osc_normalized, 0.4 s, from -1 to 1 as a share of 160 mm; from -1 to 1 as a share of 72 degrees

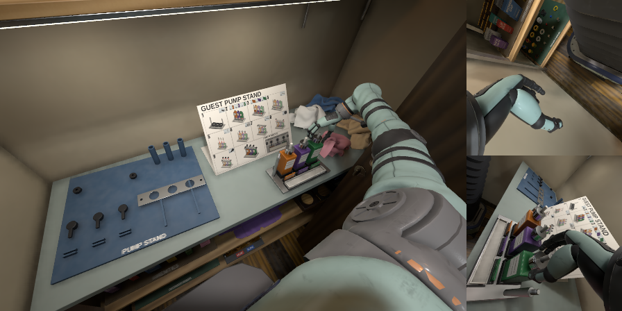R 370 -634 982, 1 1 -100, 56 83 1, 43, tips 13 11 105, 20 67 106, 5 67 106. L 24 325 612, -48 23 -85, -86 5 50, 39, tips 13 -4 104, 12 -75 105, 6 -36 62. Base. Head -31 46. Camera 75 -44 1482, 57 -36 -74, -52 -85 2

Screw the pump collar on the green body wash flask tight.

[0.000, 0.001, 0.002, -0.004, 0.001, -0.006, 0.21, -0.001, 0.041, 0.000, 0.000, -0.032, 0.000, 0.000, -0.038, 0.000, 0.000, 0.000, 0.000, 0.000, 0.000, 0.000, 0.03, 0.000, 0.000, 0.000, 0.000, 0.000, 0.000, 0.000, 0.000, 0.000, 0.000, 0.000, 0.000, 0.000, 0.000]
